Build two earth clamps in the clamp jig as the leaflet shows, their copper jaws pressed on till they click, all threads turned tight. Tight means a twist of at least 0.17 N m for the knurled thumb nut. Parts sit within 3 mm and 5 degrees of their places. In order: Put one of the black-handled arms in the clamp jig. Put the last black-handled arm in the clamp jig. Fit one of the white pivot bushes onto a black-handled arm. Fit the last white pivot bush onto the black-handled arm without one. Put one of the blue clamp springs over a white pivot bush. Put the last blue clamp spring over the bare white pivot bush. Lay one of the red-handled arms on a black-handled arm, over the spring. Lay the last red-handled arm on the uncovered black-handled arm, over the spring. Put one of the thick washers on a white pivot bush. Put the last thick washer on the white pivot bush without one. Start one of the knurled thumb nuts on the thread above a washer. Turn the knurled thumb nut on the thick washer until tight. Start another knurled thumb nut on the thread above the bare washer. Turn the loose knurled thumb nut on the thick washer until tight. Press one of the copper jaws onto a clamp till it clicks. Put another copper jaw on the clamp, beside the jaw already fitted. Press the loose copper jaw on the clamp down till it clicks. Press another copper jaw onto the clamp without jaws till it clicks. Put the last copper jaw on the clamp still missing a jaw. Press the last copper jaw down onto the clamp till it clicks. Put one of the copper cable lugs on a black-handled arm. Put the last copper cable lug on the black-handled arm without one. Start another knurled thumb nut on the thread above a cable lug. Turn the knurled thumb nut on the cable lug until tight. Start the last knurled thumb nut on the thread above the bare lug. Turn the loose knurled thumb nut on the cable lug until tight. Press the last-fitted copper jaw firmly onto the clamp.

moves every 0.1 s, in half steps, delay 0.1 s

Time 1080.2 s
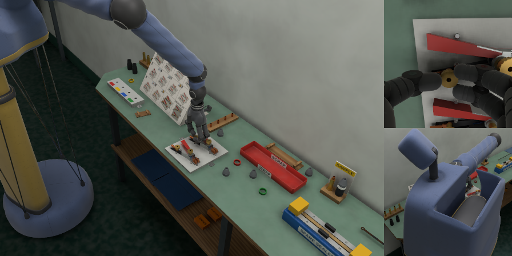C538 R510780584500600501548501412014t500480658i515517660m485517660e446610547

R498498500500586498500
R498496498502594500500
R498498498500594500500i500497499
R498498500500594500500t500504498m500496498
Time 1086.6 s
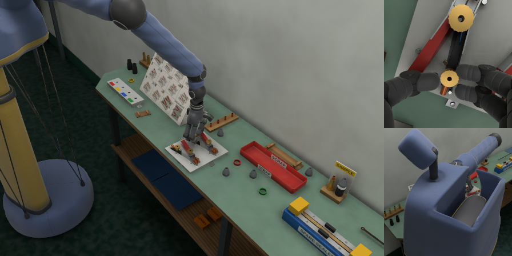C538 R510780584501600500466501406020t500478658i515520661m485521660e446610547

R496496500500406500500
R496496500502406500500
R496496498500416500500t500505501i500494500m500495500
R498496500500432500500
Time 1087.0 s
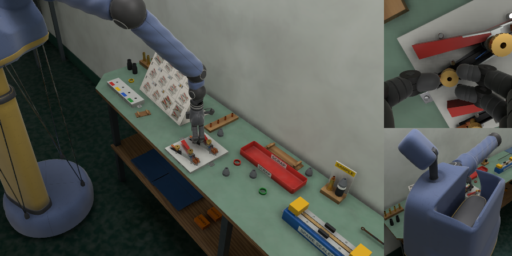C538 R510780584500600501536501407020t500478658i515520661m485520660e447609547

R496496500500456500500m500495500
R496496498500480500500t500499499i500499499m500499499
Rt500502498i500497498m500498498
R498498500t500503497i500496497m500497498
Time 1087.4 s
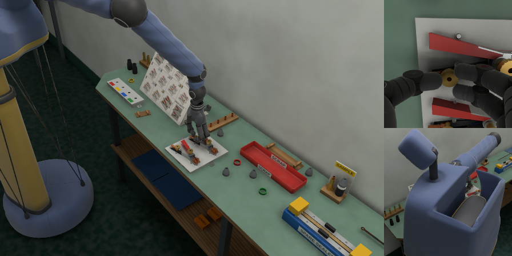C538 R510780584500600501561501420014t500480659i515517661m485517661e447609547

Rt500504498
Rt500505498i500495498m500496498
Ri500495497
R498496500500512500500t500504499i500495498
R498496500500534500500
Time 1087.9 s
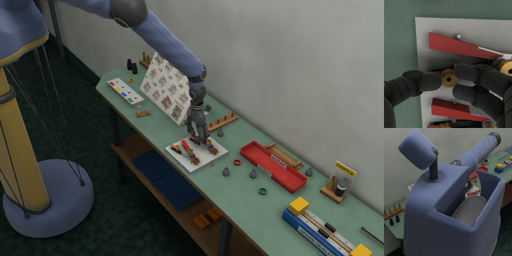C538 R510780584500600501559501419014t500481658i515517661m485517660e447609547

R498496500500560500500
R498498500500580500500t500504498
R498498500500590500500t500502499i500496498m500497499
R498498500500594498500
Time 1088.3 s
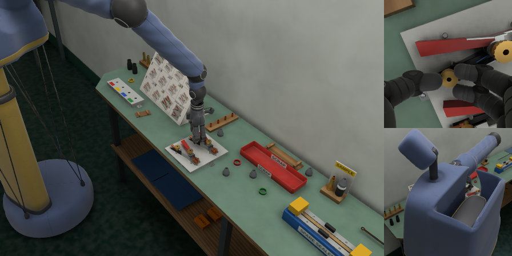C538 R510780584500600501522501402014t500481658i515517661m485517660e447609547

R498498500500594498500
R498498500500594500500
R498498500500596500500
R498498500500594500500m500497498
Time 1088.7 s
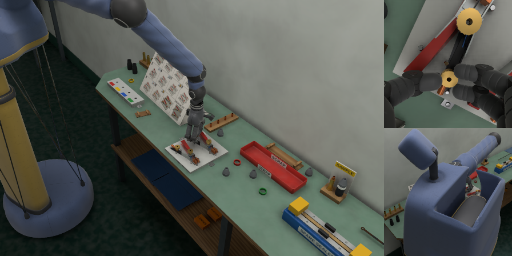C538 R510780584501600501444501417014t500481658i515517661m485517660e447609547

R498498498500594500500
R498498498500594500500
R498498498500594500500
R498498498500596500500
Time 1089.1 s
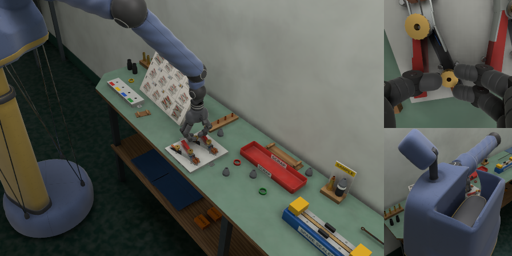C538 R511780584501600500403501475014t500481658i515517661m485517660e447609548

R496498498500596498500
R496498498500594498500
R498498498500594500500
R498498498500594500500
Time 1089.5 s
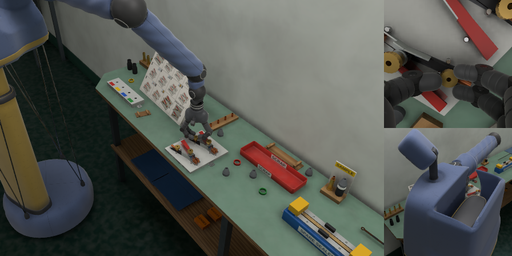C538 R510780583501600499411501546014t500481658i515516661m485517660e447610548

R496498498500594500500
R496498498500594500500
R496498498500594500500
R496498500500594500500
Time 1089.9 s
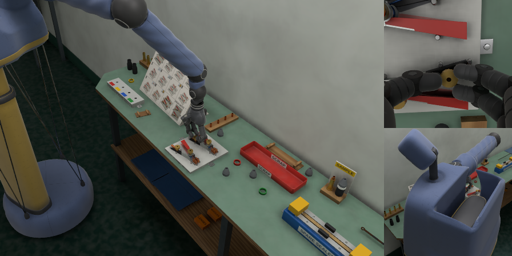C538 R510780583500600499456501590014t500481658i515516661m485517660e447610548

R496498500500594500500
R496498500500594500500
R496498500500594500500
R496498500500594500500
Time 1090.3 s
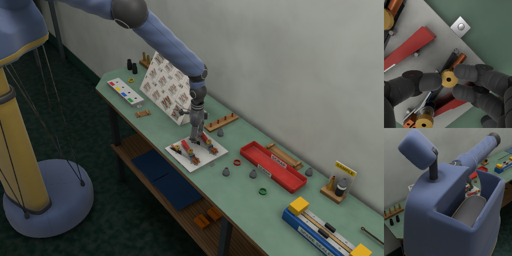C538 R510780583499600499527501596014t500481658i515516661m485517660e447610548

R496498500500594498500
R496498500500594498500
R496498500500596500500
R496498500502594500500
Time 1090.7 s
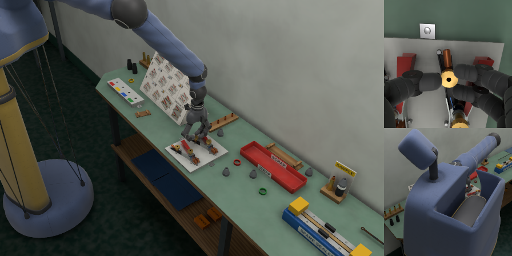C538 R510780583499600500589501546014t500481658i515516661m485517660e447610548

R496498500500594500500
R496498500500594500500
R496498502500584498500
R496498500500566498500
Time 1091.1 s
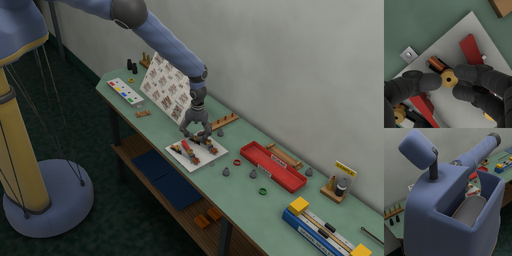C538 R510780584499600501597502476014t500481658i515516661m485517660e447610547

R496498500500542500500t500501500i500498499m500499499
R496498500500518500500t500499500i500501500m500501500
Rt500498500i500502500m500502500
R498498500500498500500t500497500i500503500m500502500
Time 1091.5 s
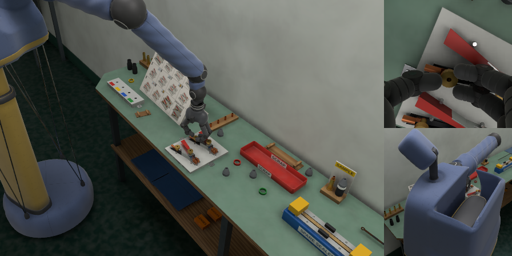C538 R510780584499600501587501451015t500480658i515517661m485518660e446610547

R498498500500482500500i500502500m500502500
R498496498500462500500t500499500i500503500
R496494498500438500500i500502500
R498494500500418500500
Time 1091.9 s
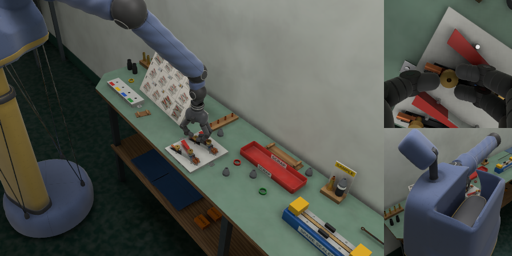C538 R510781584499600501596502471019t500478658i515520661m485520660e447610547

R498496498500410500500i500500499
R498498500500406500500
R498498498500406500500
R498496498500406500500
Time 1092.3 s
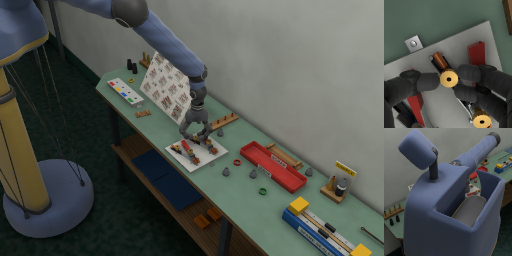C538 R510781583498600500592502539020t500478658i515520660m485520660e448609549

R498496498500406500500
R498496500500406500500
R498496500500406500500
R498496500500406500500
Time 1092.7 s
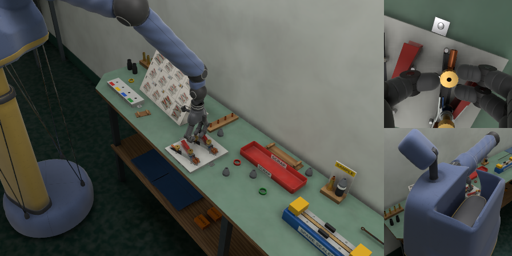C538 R510780583499600499543501590020t500478658i515520660m485520660e448608550

R500496500500406500500
R498496498500406500500
R498496500500406500500
R498496500500406500500
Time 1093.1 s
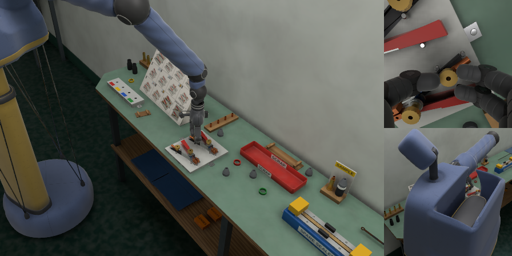C538 R510780583499600499472501596020t500478658i515520660m485520660e449607550

R498496500500406500500
R498496500500406500500
R498496500500406500500
R498496500500406500500
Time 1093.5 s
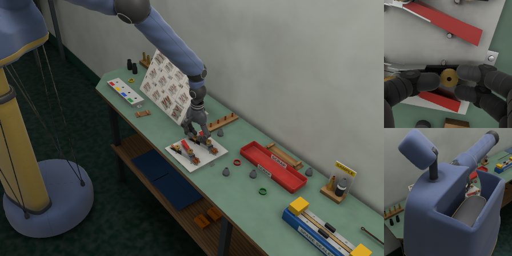C538 R510780583500600499415501553020t500478658i515520660m485520660e449606551

R498496500500406500500
R496496500500406500500
R496496502500406500500
R498496500500406500500
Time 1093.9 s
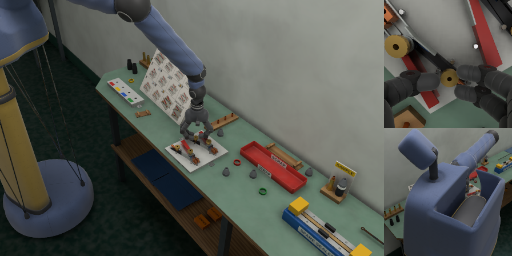C538 R510780584501600499400501492020t500478658i515520660m485520660e449606551

R498496500502406500500
R496496500500406500500
R496496500500406500500
R496498500500406500500
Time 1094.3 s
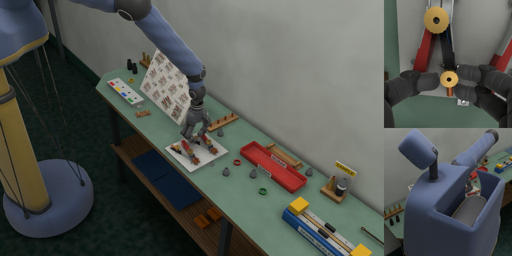C538 R510780584501600500438501421020t500478658i515520660m485520660e450604552

R498496500500406500500
R496496500500406500500
R496496500502406500500e498520492
R496496498500406500500t500502500i500499500m500499500
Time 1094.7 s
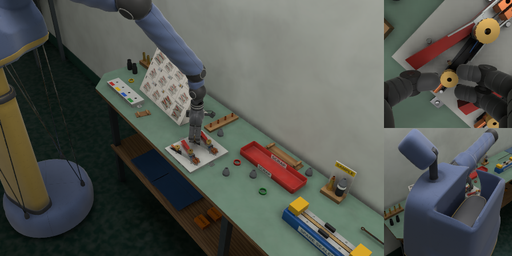C538 R510780584501600501497501400020t500478658i515520660m485520660e450604553

R498496500500402500500t500505500i500495500m500495500
R496496500500418500500
R496498500500456500500t500504500i500495500m500495500
R498496500500484500500t500498500i500495500m500500499
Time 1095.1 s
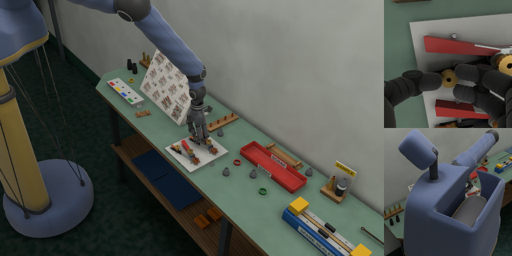C538 R510780584500600501559501419013t500481659i515516660m485518661e449605551

Rt500500499i500499500m500498499
Rt500502498i500498499m500497498
R496498500t500504498i500499498m500496498
hold
R496496500500502500500
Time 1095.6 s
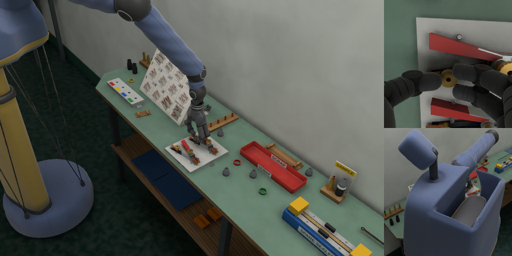C538 R510780584500600501562501421013t500481658i515515660m485517660e450605551

R496496498500518500500i500498499
R498498498500540500500
R498498500500562500500
R498498500500582498500t500504498m500495498
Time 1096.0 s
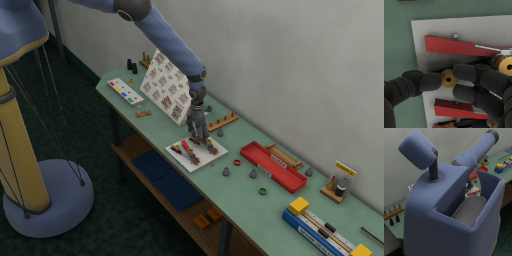C538 R510780584500600501544501410013t500481658i515515660m485517660e450605551

R498498500500592498500t500505498i500497499
R498498500500594500500m500494497
R498498500500594500500
R498498498500594500500
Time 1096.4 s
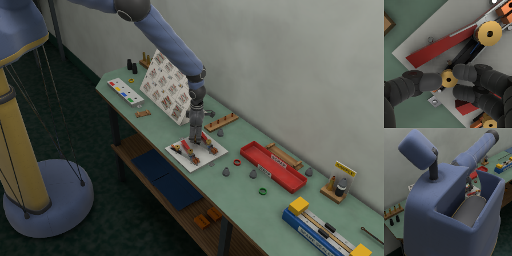C538 R510780584500600501475501403013t500481658i515515660m485518660e449605551

R498498498500594498500
R498498498500594498500e502516500
R498498498500594500500
R498498498500594500500
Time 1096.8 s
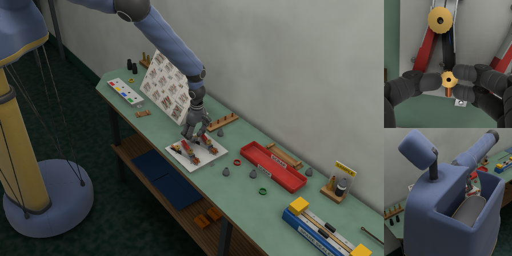C538 R510780583501600500423501436013t500481658i515515660m485517660e449606550

R498498498500594500500
R498498500500594500500
R498498500500594498500
R498498498500594498500
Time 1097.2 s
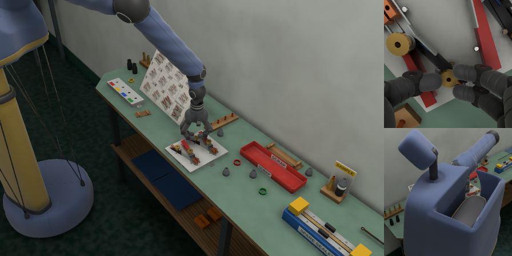C538 R510780583501600499401501512013t500481658i515515660m485518660e449606550

R498498498500594500500
R498498498500594500500
R496498498500594500500e504518502
R496498498500594500500
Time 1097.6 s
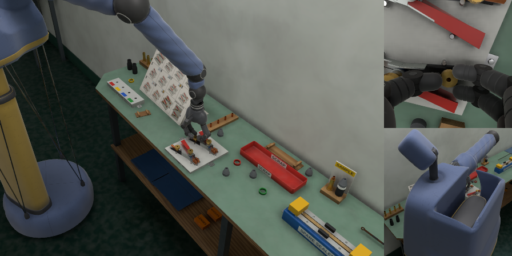C538 R510780583500600499434501575013t500481658i515515660m485518660e449607550

R496498500500594500500
R496498500500594500500
R496498500500594500500
R496498500500594500500
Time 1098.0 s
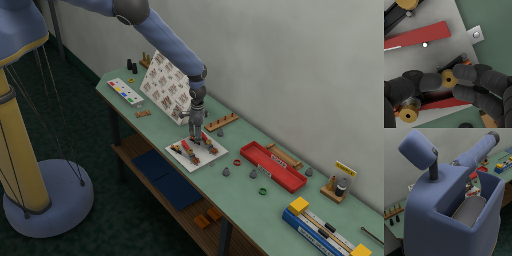C538 R510780583499600499501501600013t500481658i515515660m485517660e448608550

R496498500500594500500
R496498500500594498500
R496498500500594498500
R496498500500594500500
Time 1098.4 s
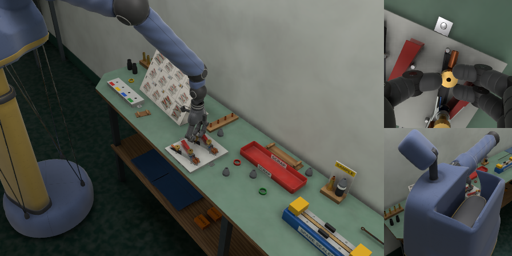C538 R510780583499600499560501580013t500481658i515515660m485517660e448608550

R496498500500594500500
R496498500500592500500
R496498500500594498500e502516500
R498498500500594498500
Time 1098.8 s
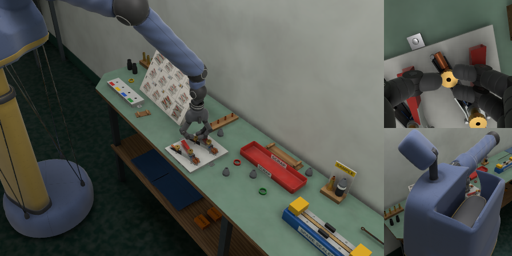C538 R510780583498600500598502521013t500481658i515515660m485517660e448608549

R498498500502580500500
R498498502502562500500i500498499
R496498502500536500500t500502499i500499500m500498499
Rt500499500i500501500m500501500
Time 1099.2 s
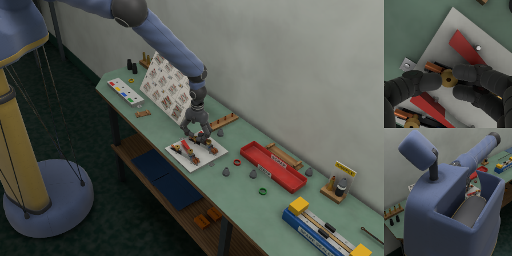C538 R510780584499600501591502458013t500481658i515515660m485518660e447609548

Rt500498500i500502500m500502500
Rt500497500i500503500m500503500
R498498500500480498500
R498496498500456498500i500503500m500501500
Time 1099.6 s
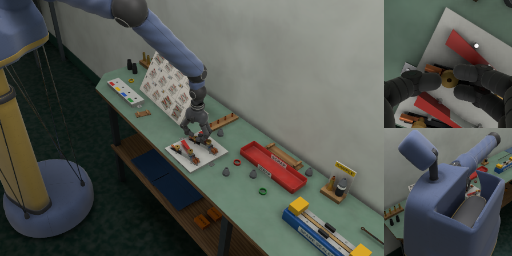C538 R510781584499600501591501458017t500479658i515517660m485520660e447609548

R496496498500434500500
R498496498500416500500i500502500
R498496498500408500500
R498496498500406500500
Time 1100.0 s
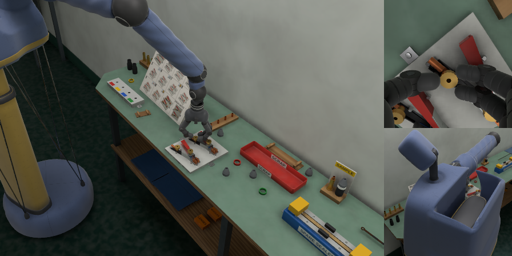C538 R510781583499600501599501512019t500478658i515519660m485520660e448608549

R496498498500404500500e508512508
R498496500500406500500
R500496500500406500500
R498496498500406500500
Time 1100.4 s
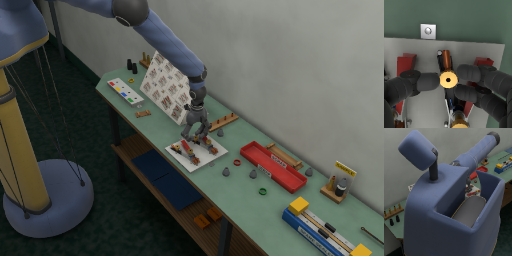C538 R510780583499600500566501575020t500478658i515520660m485520660e448608549

R498496498500406500500
R498496498500406500500
R498498500500406500500
R498498500500406500500
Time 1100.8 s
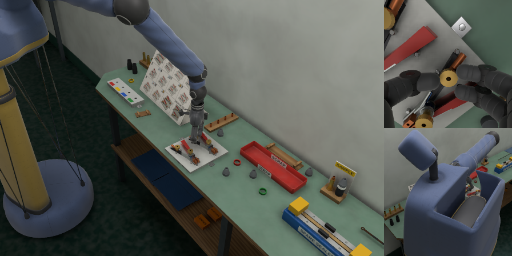C538 R510780583499600499499501600020t500478658i515520660m485520660e449608550

R500496502500406498500
R498496500500406498500e504512504
R498496500500406500500
R498496500500406500500
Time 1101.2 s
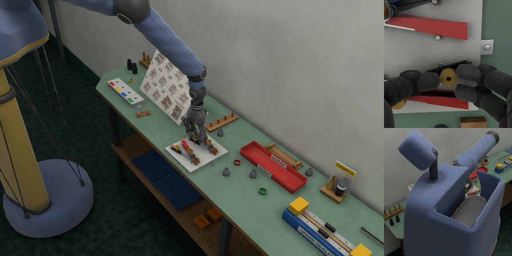C538 R510781583500600499440501580020t500478658i515520660m485520660e449607550

R498496500500406500500
R498496502500406500500
R498496500500406500500
R496498500500406500500
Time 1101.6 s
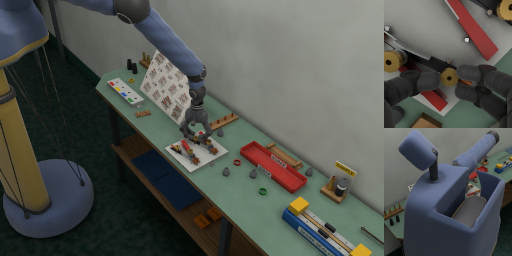C538 R510780584501600499401501511020t500478658i515520660m485520660e449606551

R498496500500406500500
R496496500500406500500
R498496500500406498500e504512502
R496496500500406498500
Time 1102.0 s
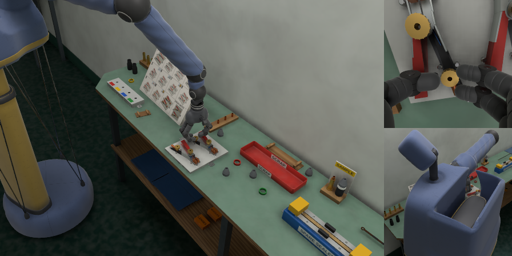C538 R510781584501600500418500443020t500478658i515520660m485520660e449606551

R498496502500398500500
R494500498500402502500
R496498500500406500500
R496496500500406500500
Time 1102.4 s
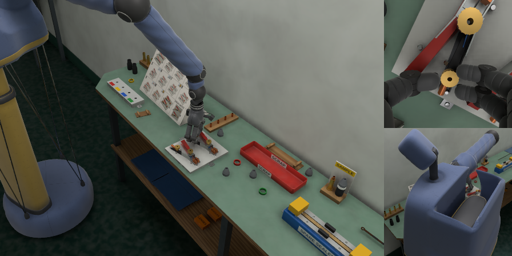C538 R510781584500600501478501402020t500478658i515520660m485520660e449606551

R496496498500406500500
R498496498500408500500t500504500i500497500m500497500
R496496498500422500500t500505500i500495500m500495500
R496496500502440500500t500505500m500495500
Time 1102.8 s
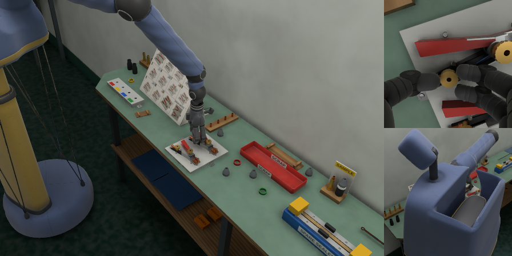C538 R510781584500600501547501411017t500480658i515519660m485519660e450605552

R498496500500466500500t500499500i500495500m500495500
R498496500500488500500t500500499i500499499m500499499
R498498500t500502498i500498498m500497498
Rt500505497i500497497m500497497
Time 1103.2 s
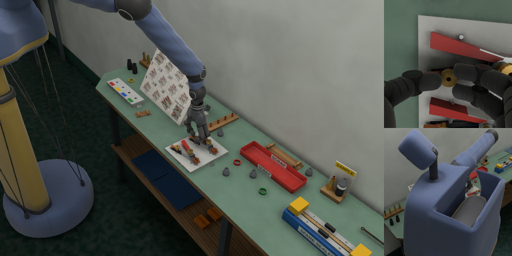C538 R510780584500600501565501424014t500480658i515516660m485517661e450605552

Ri500497498
Rt500505498m500496498
Rt500507497i500495498m500494497
Rt500514493i500490495m500489494
R498496500500498500500t500520488i500484491m500483490
Rt500521487i500483490m500482490
R498496500500502500500t500522486i500481489m500480489
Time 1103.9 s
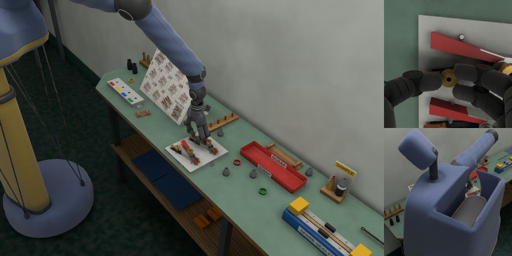C538 R510780584499600501565501424013t500481658i515516660m485517660e450605552

R498496500500522498500
R498498500500546498500
R498498500500570500500e502518500
R498498500500586500500t500523485i500480488m500479488
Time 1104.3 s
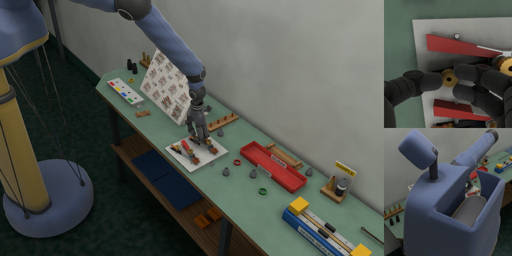C538 R510780584500600501551501414013t500482658i515516660m485517661e450605552

R498498500500592500500
R498498500500592500500
R498498500500592500500
R498498500500592500500
